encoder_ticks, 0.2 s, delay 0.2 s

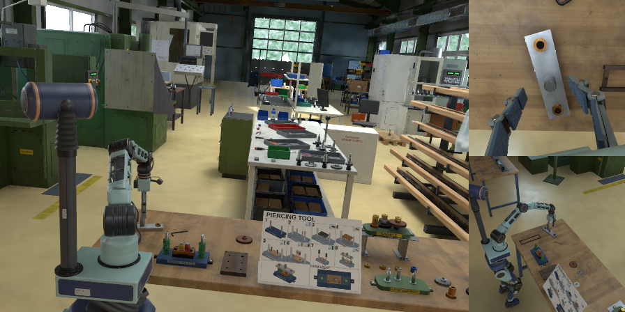R joints -19 56 -24 61 21 66 72, 670 75 98, 1 -1 -100, -97 -25 0, 77. Torso joints 400. Base. Camera -1326 -420 906, 97 3 -23, 5 -100 8
1833,2687,1776,2746,2284,2800,2868,77,400,0,0,2048

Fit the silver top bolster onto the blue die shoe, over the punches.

1834,2704,1788,2770,2297,2764,2866,68,400,0,0,2048
